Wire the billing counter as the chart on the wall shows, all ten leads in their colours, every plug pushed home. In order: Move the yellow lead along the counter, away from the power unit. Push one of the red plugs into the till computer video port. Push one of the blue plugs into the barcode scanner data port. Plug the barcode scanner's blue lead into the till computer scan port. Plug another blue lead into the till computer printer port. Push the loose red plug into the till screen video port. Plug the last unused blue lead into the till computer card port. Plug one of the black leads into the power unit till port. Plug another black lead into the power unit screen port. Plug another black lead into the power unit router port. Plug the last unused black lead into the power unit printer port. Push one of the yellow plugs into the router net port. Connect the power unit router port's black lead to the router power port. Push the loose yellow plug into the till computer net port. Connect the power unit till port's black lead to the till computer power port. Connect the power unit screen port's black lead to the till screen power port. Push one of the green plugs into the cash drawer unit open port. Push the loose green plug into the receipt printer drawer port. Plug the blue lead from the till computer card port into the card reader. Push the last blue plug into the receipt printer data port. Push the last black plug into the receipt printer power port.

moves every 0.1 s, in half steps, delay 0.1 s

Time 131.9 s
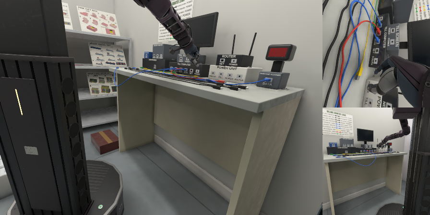C518 R550506450563577489517500599019t512518604i513561606m505537562r492534555l482533550e481451382

R565504412500540500500
R562514416499540498500
R557528423499538498500
R544536438499534498500
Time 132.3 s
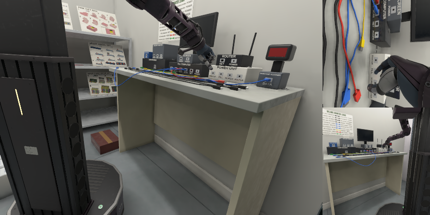C518 R562509433558577473542500591019t512518604i513561606m505537562r492534555l482533550e479454383

R530532455500524500500
R516520477500514500500
R507508492
R500502500499502498500
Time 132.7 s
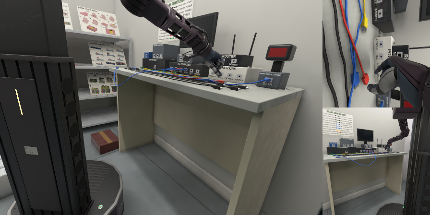C518 R567514426554577466553500585019t512518604i513561606m505537562r492534555l482533550e478457386

hold
hold
R499498503
hold
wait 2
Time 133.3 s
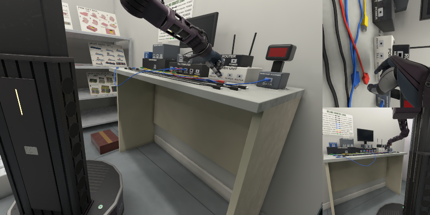C518 R567514426555576466553500585019t512518604i513561606m505537562r492534555l482533550e478457387

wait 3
R500498504
hold
R497500504
R496500502
hold
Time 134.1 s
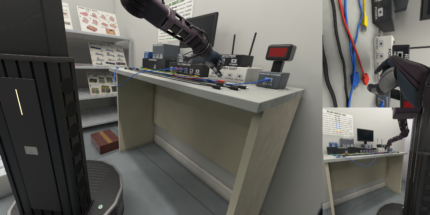C518 R567514426555576466553500585019t512518604i513561606m505537562r492534555l482533550e478457387

R498500501
R499506503500504500500
R501516502500506500500
R503526501498506501500
R503530501498506501500
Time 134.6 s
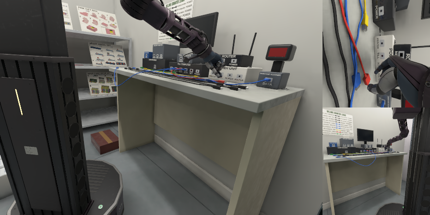C518 R567516426554577465555500584019t512518604i513561606m505537562r492534555l482533550e478459389

R503524501
R500516500
hold
hold
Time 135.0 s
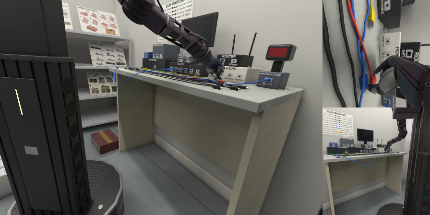C518 R568521426553577463557500582019t512518604i513561606m505537562r492534555l482533550e478461392

hold
hold
Ri500498499
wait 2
Ri500499500
Rt501501500
Rt500505500i500496500
hold
Rt500505500i500496500
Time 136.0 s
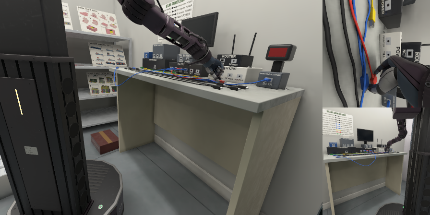C518 R568521426553576463557501582017t512519604i513560605m505537562r492534555l482533550e478461393

Rt500505500i500496500
hold
Rt500504500i500496500
Rt501500500i500499500
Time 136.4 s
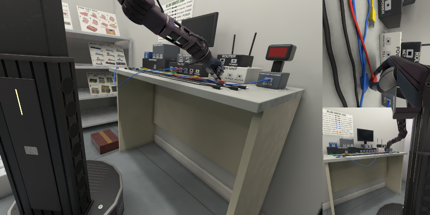C518 R568521426553576463557500582009t512525605i512556605m505537562r492534555l482533550e478461393

Rt501507498i501493498m500500499r500500499l500500499
Rt502514496i502486496m500500497r500500497l500500498
Rt502518494i503483494l501500498
R498494501t501511497i502489497m500500497l501500498
R498486501t501506498i501494498m500500497r500500498l501501498
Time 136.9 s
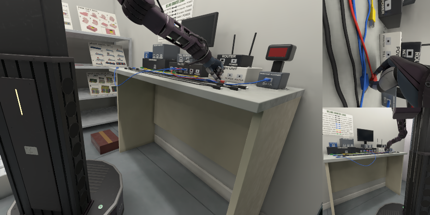C518 R568521426553576463557500582007t512526604i513555605m505537560r492534553l482533548e478461392

R487470501500496500500r500500498l500500498
R469450505500490500500m500500497r500500498l500500498
R445434506500480500500r500500498l500500498
R426426506500472500500t501509498i501492498m500500498r500500498
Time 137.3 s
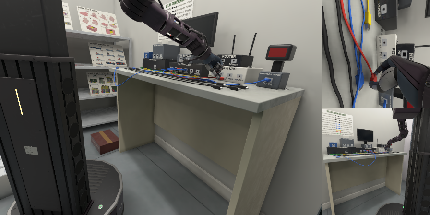C518 R566516426554577464555501584008t513525604i513555605m505537557r492534551l482533546e477459388

R414426509502468499500t501511497i501490497m500500498r500501498l500501498
R407430515502466499500t501512496i501488497m500500498
R404442527501466497500t501514496i502486496r500501499
R400456542503466496500t502515495i503485495m500501498r500501499l500501499
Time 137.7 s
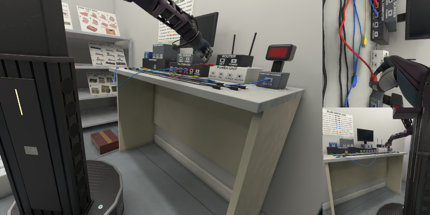C518 R548500428561576478534500594007t513526604i513555605m505537554r492535548l482534544e469448368

R398470552502466495500t502516495i503484495
R398476556504466494500
R397478559504466494500r499501499
R401478562504466494500
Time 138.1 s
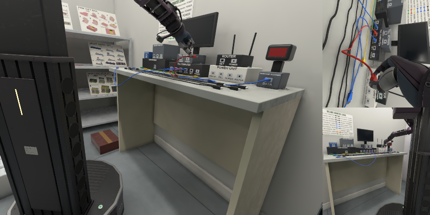C518 R529494438567574494512497599007t512526604i514554605m505538552r492535548l482535543e462446363

R414482571502466495500
R432486585502464495500
R448490602500464496500
R460492609498466496500t502514495i502486495
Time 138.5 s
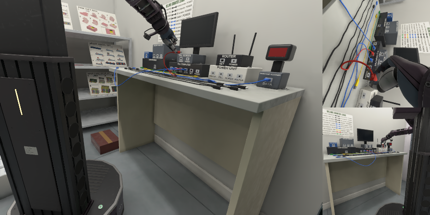C518 R515490450570571508492496600007t512526604i514555605m505538552r491536547l482535543e463447363

R467492613499466498500t502516494i502484494e573512563
R473492612499466498500e578506572
R489498609496466502500
R515508603494466505500
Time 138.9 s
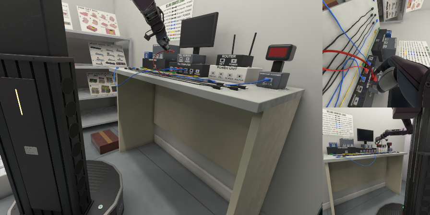C518 R508489472567570524469497595007t512526604i514554605m505538552r491536547l482535543e476449375

R539518599493466508500
R555524594492466511500
R557524579493474510500
R552522564494482507500
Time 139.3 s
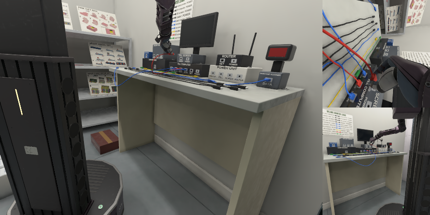C518 R513493492557574535448500586007t512526604i514554605m505538552r491536547l482535543e497437395

R539518541
R528510522
R515506508
R505502502t502511497i501490497
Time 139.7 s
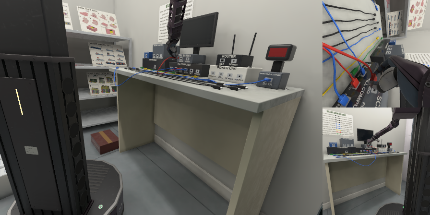C518 R522496501552577537442500581007t512526604i514554605m505538552r491536547l482535543e506425412

Rt502506499i500494499
Rm500500501
R496500502
Ri501493498
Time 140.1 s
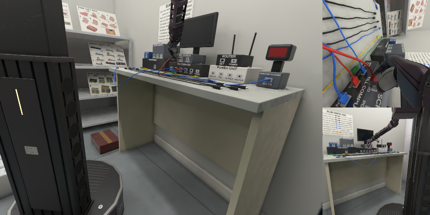C518 R523497502552577537442500581008t513526604i513555605m505538553r491536547l482535543e507424414

hold
hold
hold
hold
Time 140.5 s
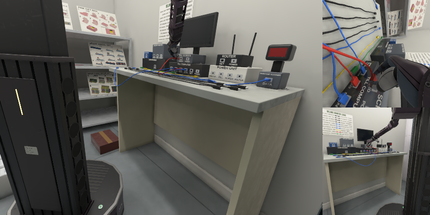C518 R523497502552577537442500581008t514525604i513555605m505538553r491536547l482535543e507424414

R496498497
hold
hold
Rt500507498r500500501
hold
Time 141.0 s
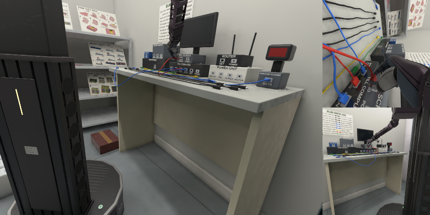C518 R523497502552577537442500581008t514525604i513555605m505538553r491536547l482535543e507424413

hold
R501500502500498500500
R504498505499496498500
R507498506
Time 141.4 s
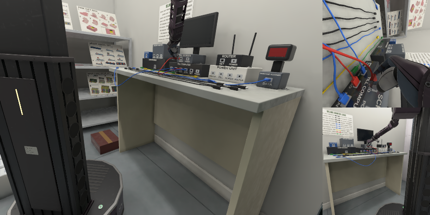C518 R523497502552577538441500581008t513525604i513555605m505538553r491536548l482535543e507423415

R505498506
R505498506
R508498507
R507498506
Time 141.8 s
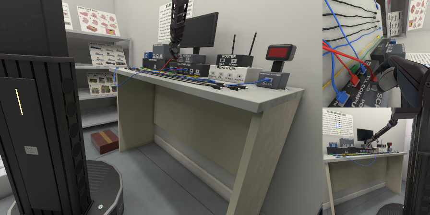C518 R525497503552576538440501580008t513525604i513555605m505538553r491536548l482535543e508421418

R507498506
R504498505502500499500t499509498i501492498r500500499
Rt498511497i501490497
Rt498512496i501488496
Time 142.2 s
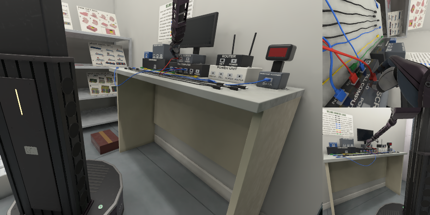C518 R526497504552576538440501580008t514525604i513555605m505538553r491536548l482535543e508420420

R500498500t500514495i502486495
Rt500516495i502485495
Rt500517494m500500499
Ri502485495
